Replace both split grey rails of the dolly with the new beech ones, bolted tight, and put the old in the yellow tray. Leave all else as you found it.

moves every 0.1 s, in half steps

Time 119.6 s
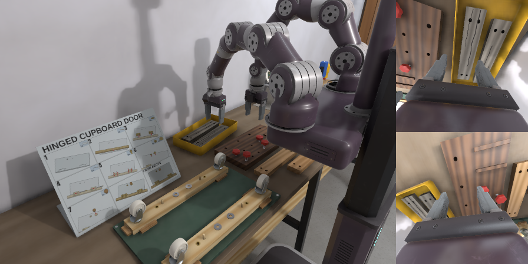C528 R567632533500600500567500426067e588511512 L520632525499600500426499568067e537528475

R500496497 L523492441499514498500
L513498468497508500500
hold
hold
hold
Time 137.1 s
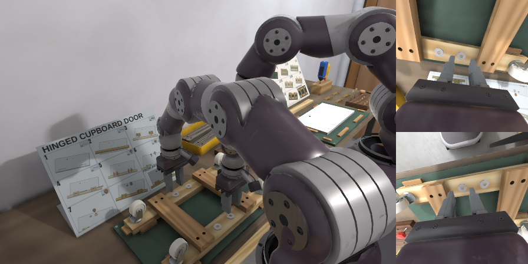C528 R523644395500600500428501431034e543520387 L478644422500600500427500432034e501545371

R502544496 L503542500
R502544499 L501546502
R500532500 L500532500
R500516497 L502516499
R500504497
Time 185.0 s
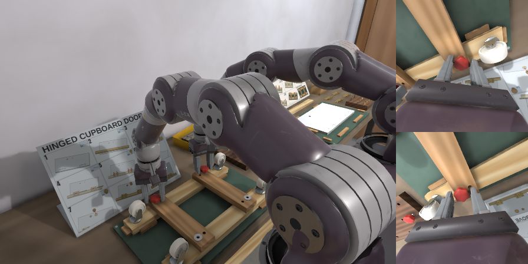C528 R503646446500600500416499446041e544541414 L463645408501600500403500475041e492542364

R503498497502384499500 L503498497500384500500
R502498499502384499500 L502498499500384500500
R502498499500386500500 L500498500500386500500
R502498499500384500500 L502498499500384500500
R502498499502384499500 L502498499500384500500
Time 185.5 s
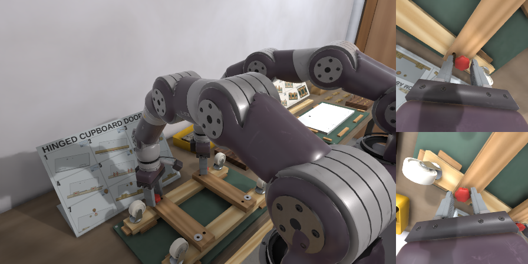C528 R503646446500600499508499400041e544541414 L463645408501600500477500403041e492542364

R502498499503384500500 L503498497500384500500
R500498497501384502500 L503498497501384502500
R502498499500384500500 L502498499501384502500
R502498499502384499500 L502498499500384500500
R502498499502384499500 L500498497500384500500
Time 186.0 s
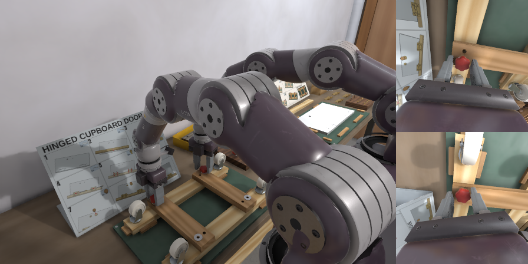C528 R503646446500600500592500461041e544541414 L463645408500600500576500435041e492542364

R503498497500392500500 L500498497500392500500
R503498497501432502500 L502498499500432500500
R502498499501476502460 L502496499500476500460
hold
hold
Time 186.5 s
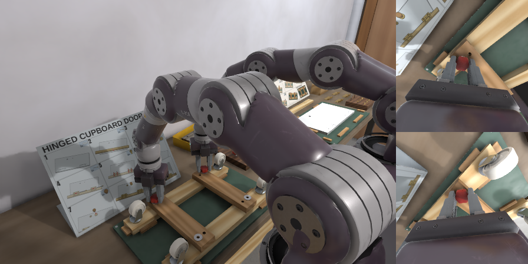C528 R503646446500600500599500513029e544541414 L463645408500600500598500482029e492542364

hold
R499496498500510500500 L499498498501510502500
R499496498500550500500 L499498498501550502500
R499498498498592501500 L499498498501592502500
R499498498498612501500 L500498500500610500500
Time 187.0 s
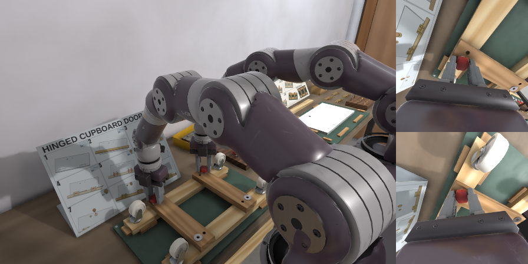C528 R504646446500600500597500478029e544541414 L463645408500600500585500448029e492542364

R499498498498616501500 L500498500500614500500
R499498498498616501500 L499498498501616502500
R496498498498618501500 L500498497501616502500
R496498498498618501500 L500498497500616500500
R496498501500618503500 L500498497500616500500
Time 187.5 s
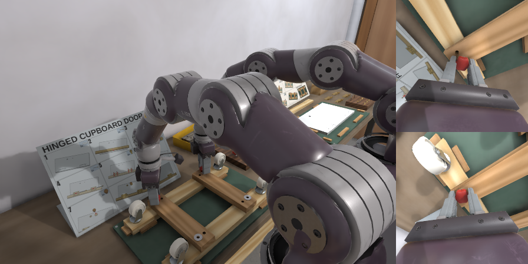C528 R504646445501600500526500403029e544541413 L463645408500600500494500400029e492542364

R496498501500618503500 L500498497500616500500
R496498501500618503500 L500498497500616500500
R496498501500616503500 L500498497500616500500
R495498504500616503500 L500498497500614500500
R495498504500620503500 L500498497500616500500
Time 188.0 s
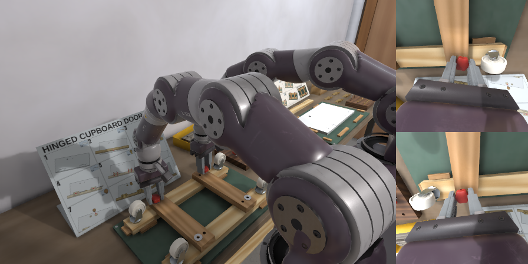C528 R504646445501600499426501432029e544542414 L463645408500600500409500459029e492542364

R495498504500618503500 L500498497500616500500
R495498504503616503500 L500498497500614500500
R498498504503618503500 L500498497499616498500
R498498504501616502500 L500498497499614498500
R498498504501614502500 L500498497500612500500
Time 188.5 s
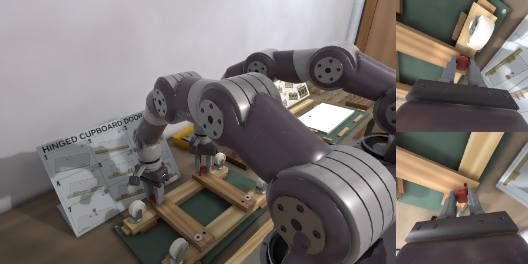C528 R503646445501600499406501534029e544542414 L463645408500600500421500561029e492542364

R498498504501602502500 L499498498500600500500
R501498504501586502500 L499498498499586498500
R501498504501582502500 L499498498499580498500
R501498504501580502500 L499498498500578500500
R500498503501580502500 L499498498500578500500
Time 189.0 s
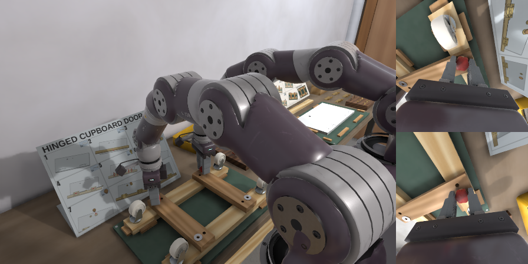C528 R503646445500600499460501592029e544542414 L463645408500600500491500600029e492542364

R501498502501576502500 L499498498500576500500
R501498502501552502500 L499498498500550500500
hold
hold
hold
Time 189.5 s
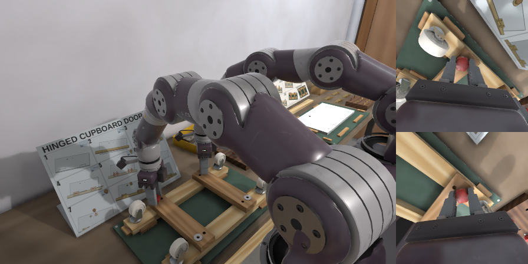C528 R503646445500600500492500600029e544541414 L463645408500600500524500597030e492542364

R500498503500508500516 L500498497500506500516
hold
hold
R503498497
hold
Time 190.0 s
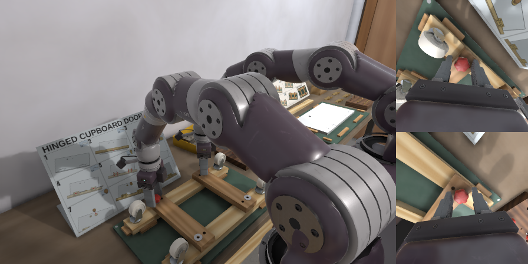C528 R503646446500600500496500600045e544541414 L463645408500600500526500597046e492542364

hold
hold
hold
R502474499
R503450497500496500500
R509440498500470500500
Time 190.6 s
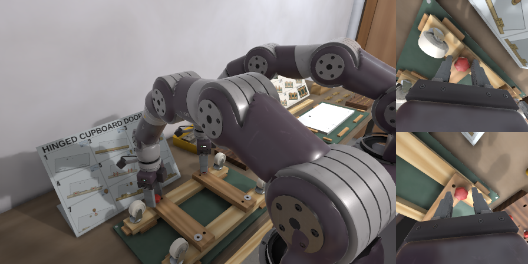C528 R503641446500600500495500600045e545537413 L463645408500600500526500596046e492542364

R517446499502440499497 L503494497
R524464501502416499500 L502474499
R525486502500404500500 L506452500501496502500
R528496502500400500500 L532440510501476502500
R528496502502400499500 L565444521500450500497
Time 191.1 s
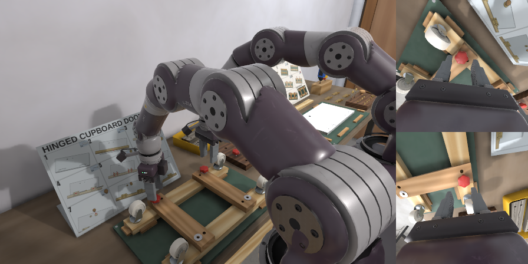C528 R509634446499600500428499569042e548528413 L466637409500600501519500598046e494534364

R528494502502398499500 L593460529499428498500
R527496501499398498500 L608480532499416498500
R527498501499400498500 L611490532499414498500
R527496501502398499500 L605492532499418498500
R527494501502400499500 L583494524499434498500
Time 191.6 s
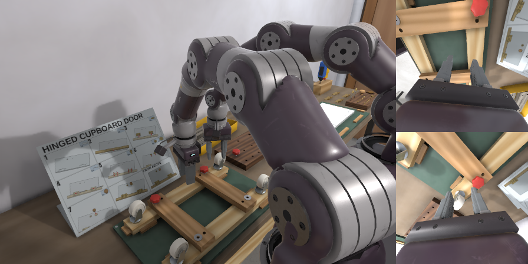C528 R516633447500600500402500480042e552525415 L493631418500600500448500586043e510527369

R527496501502400499500 L557494515500454500500
R524496501502398499500 L531496508500476500500
R526496499502400499500
R526496499500400500500
R526496499499398498500
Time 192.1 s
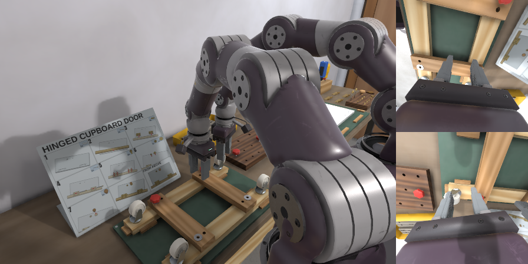C528 R523632448499600500459500409042e555522416 L500631420499600499431500572043e515527371

R525496502502398499500
R525496502502398499500
R526496499502402499500
R526496499502406499500
R520496502502424499500
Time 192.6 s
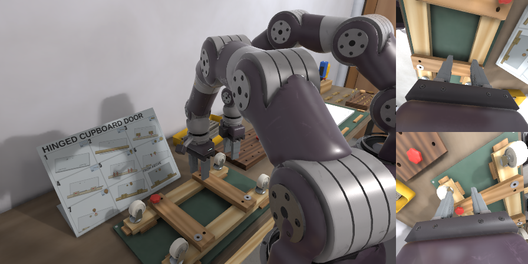C528 R529632449500600500549500413042e559519417 L500631420500600499431500573043e514527371

R513496500500448500500
R506496498500474500500
hold
R500498497
hold
R500498497500500500500
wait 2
L500498494
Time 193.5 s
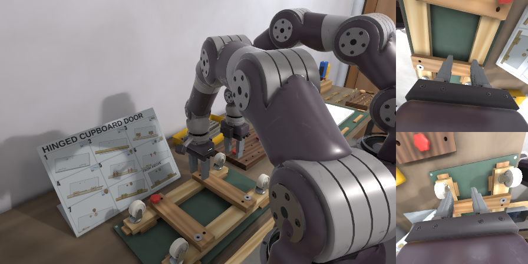C528 R531631449500600500569500427042e559519417 L500631420500600499431500573043e514527371

hold
hold
hold
B501497500
B503490500
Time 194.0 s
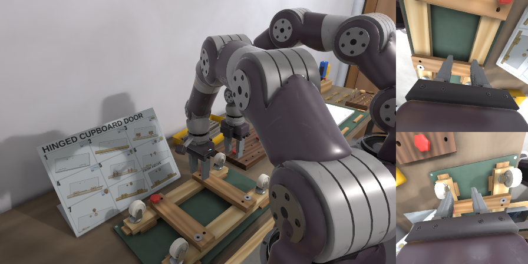C528 R531631450500600500569500427042e560519417 L500631421500600499431500573043e515527371

B506479500
L503500503500500500500 B509468500
L505500506 B511458500
B513449500
B515443501
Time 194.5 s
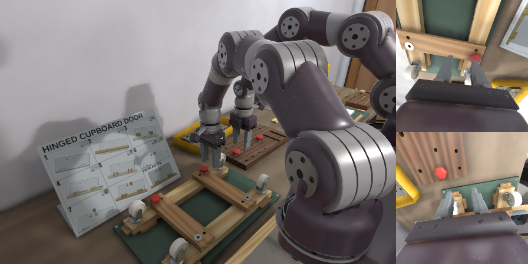C528 R543631469500600500569500427042e570519434 L512631440500600500431500573043e525527388

B517439501
B518436500
B517437500
B516440500
B515443500
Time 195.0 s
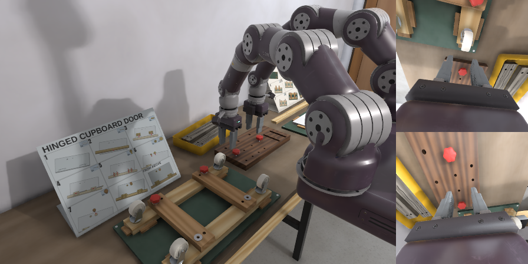C528 R561632499500600500569500427042e588519464 L530631470500600499431500573043e542527417

B513451500
B511459500
B509468500
B506479500
B503491500
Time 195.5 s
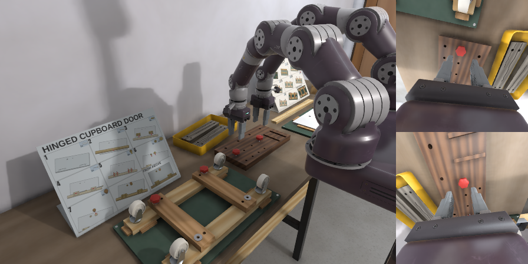C528 R571632515500600499569500427042e598518482 L539631486500600499431500573043e553526435

hold
hold
hold
hold
hold
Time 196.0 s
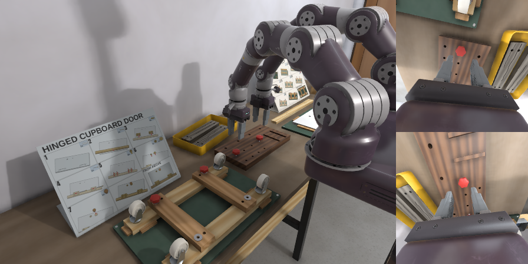C528 R570631514500600500569500428042e599519482 L539631485500600500431500573043e554527436

hold
hold
hold
R500522494 L502522496
R503550495 L503550495
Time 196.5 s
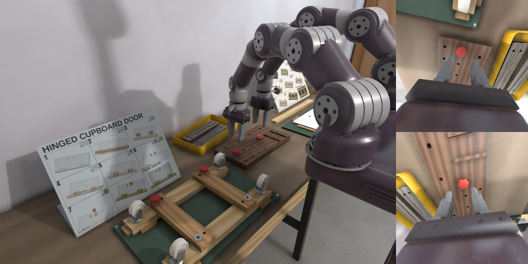C528 R570635514500600500569500428042e598520483 L539634485500600499431501573043e553528436

R505572493500498500500 L503570495
R504578492 L503576495503502500500
R504566492 L503568495
R502544496 L502546496
R500522497 L500520497
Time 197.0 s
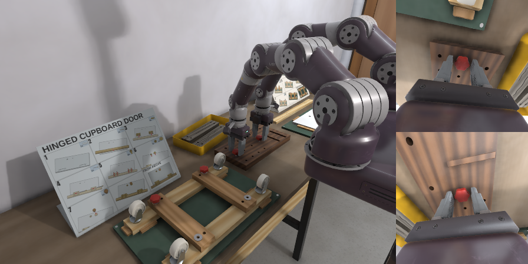C528 R571652513500600499570499428042e595534486 L540651484500600500432500573043e553542439

L500504497
hold
hold
R500498497501500502460 L500498497500500500460
R500498497500500500460 L500498497500500500460
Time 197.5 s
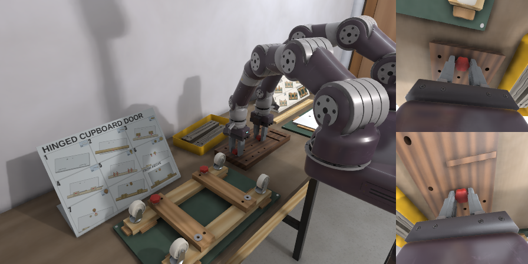C528 R571652513500600500569500428029e595535486 L540651484500600500432500573029e553542439

R500498497500500500470 L500498497500500500465
hold
hold
hold
L502480499
L502462499
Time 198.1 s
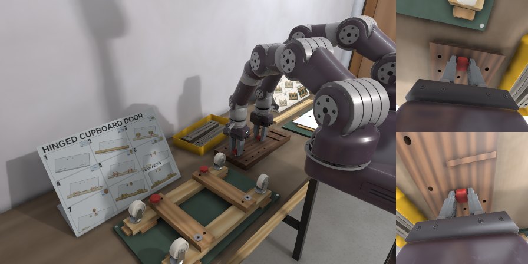C528 R571652513500600500569500428029e595535486 L540650484500600500432500573029e553541439

L500446497
L498440494500496500500
L489432481500474500500
R502494499 L477432467499448498500
R502480499 L470450455499424498500
